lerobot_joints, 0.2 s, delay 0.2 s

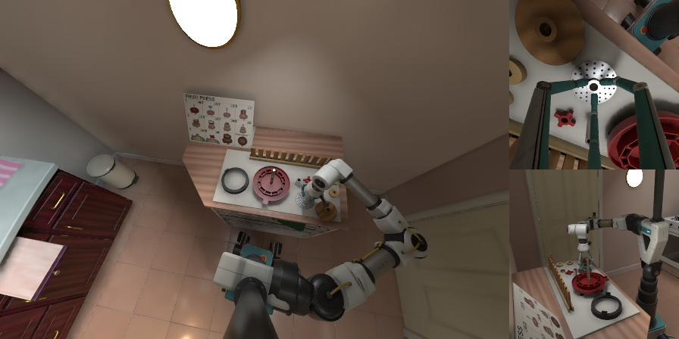R joints 80 55 -73 115 -95 99 139, 441 -184 32, 0 0 -100, -17 99 0, 26, tips 0 -19 199, 16 9 199, -17 11 199. Torso joints 301. Base. Camera 103 9 946, 43 13 -90, 28 -96 -1
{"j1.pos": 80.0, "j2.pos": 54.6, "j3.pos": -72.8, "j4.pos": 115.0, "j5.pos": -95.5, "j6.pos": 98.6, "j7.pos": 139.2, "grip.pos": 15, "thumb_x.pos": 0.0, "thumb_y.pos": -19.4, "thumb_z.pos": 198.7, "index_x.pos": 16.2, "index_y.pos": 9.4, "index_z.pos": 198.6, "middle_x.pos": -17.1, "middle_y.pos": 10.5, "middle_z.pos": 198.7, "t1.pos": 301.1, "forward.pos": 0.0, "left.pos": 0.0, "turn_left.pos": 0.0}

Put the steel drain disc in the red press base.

{"j1.pos": 80.8, "j2.pos": 54.6, "j3.pos": -72.3, "j4.pos": 115.1, "j5.pos": -94.6, "j6.pos": 99.5, "j7.pos": 139.3, "grip.pos": 6, "thumb_x.pos": 0.0, "thumb_y.pos": -12.9, "thumb_z.pos": 196.3, "index_x.pos": 8.8, "index_y.pos": 4.7, "index_z.pos": 196.0, "middle_x.pos": -8.8, "middle_y.pos": 3.9, "middle_z.pos": 195.3, "t1.pos": 301.2, "forward.pos": 0.0, "left.pos": 0.2, "turn_left.pos": 0.0}
